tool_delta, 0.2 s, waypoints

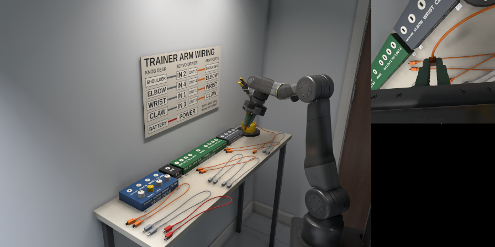R 317 526 1441, -35 94 3, 92 33 21, 11. Base. Camera 1463, 0 34 94, 100 1 0

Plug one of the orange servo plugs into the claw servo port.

R515510498500511484489 B500500500
